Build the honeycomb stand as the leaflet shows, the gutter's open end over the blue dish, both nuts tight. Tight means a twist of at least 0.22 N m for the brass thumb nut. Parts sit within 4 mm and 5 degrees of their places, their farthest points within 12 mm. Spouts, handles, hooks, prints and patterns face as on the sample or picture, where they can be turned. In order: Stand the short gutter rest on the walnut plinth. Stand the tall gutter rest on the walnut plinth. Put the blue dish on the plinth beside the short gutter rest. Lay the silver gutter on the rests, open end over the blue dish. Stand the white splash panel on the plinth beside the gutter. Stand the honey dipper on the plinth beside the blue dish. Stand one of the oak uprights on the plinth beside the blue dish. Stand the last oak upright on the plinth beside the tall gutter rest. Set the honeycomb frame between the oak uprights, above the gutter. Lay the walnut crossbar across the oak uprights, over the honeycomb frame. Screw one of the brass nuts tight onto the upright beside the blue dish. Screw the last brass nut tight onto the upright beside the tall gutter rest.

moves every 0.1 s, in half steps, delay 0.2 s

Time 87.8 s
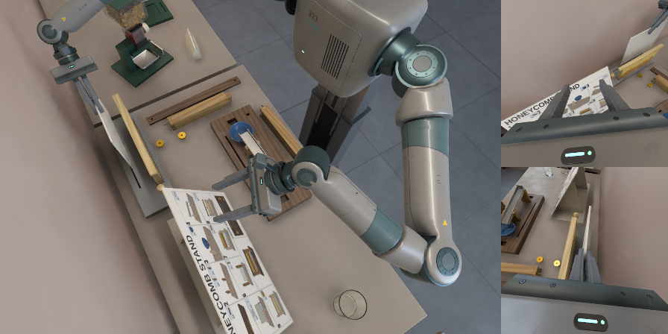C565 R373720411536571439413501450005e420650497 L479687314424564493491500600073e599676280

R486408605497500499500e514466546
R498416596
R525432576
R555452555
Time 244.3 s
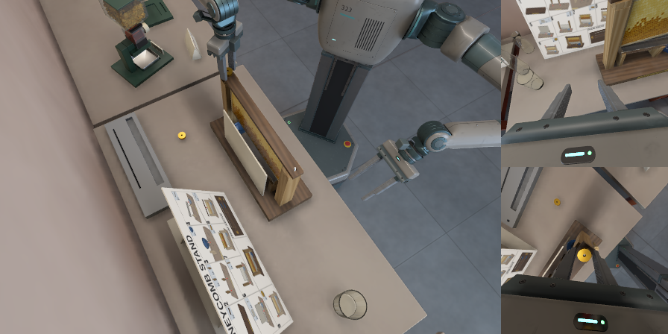C565 R482713442500600500552500586041e440652516 L587737343438572469460505591066e713675371

R503500501500384500500
R501500502500370500500e498506494
R501498504500366500500
R501498504500364500500
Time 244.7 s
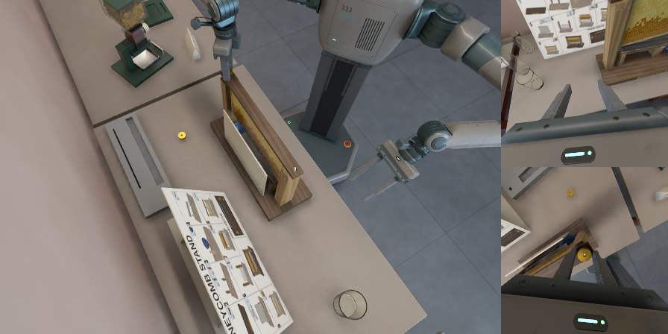C565 R482714442500600500500500600041e440653515 L587737343438572469460505591066e713675371

R501498504500362500500
R501498502500362500500e498508494
R503498501500362500500
R503498501500364500500
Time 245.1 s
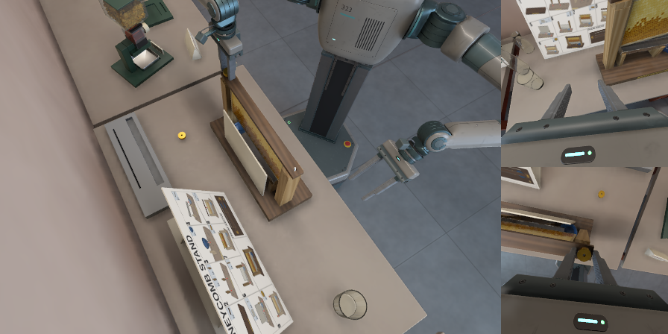C565 R482714442500600500432500573041e439655515 L587737344438572469460505591066e713675371

R503498501500364500500e499504496
R501498502500364500500
R501498502500362500500
R501498502500362500500e499504496
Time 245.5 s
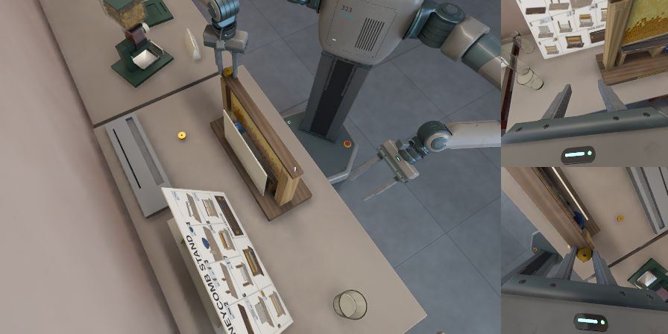C565 R482714442500600500400500506041e439655515 L587738343438572469460505591066e713675371

R501498502500362500500
R501498502500364500500
R503498503500364500500
R503500503502370499485e498506494
